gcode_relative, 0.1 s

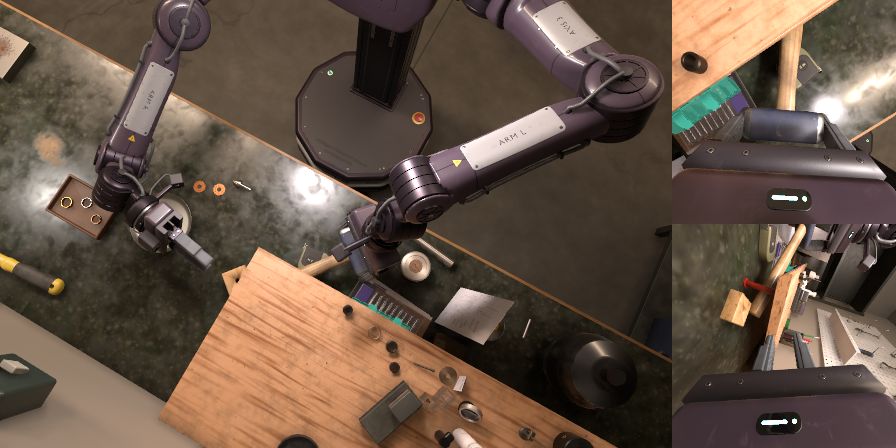R 723 1 108, 18 97 -15, -34 20 92, 26. L 567 232 64, 26 -20 -95, -61 -79 0, 95. Camera 682 252 949, -16 -9 -98, -48 87 0

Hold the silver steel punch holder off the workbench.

T2 G91 G1 X-11.2 Y9.7 Z2.1 A-0.8 B-0.3 C0.0 S84.8
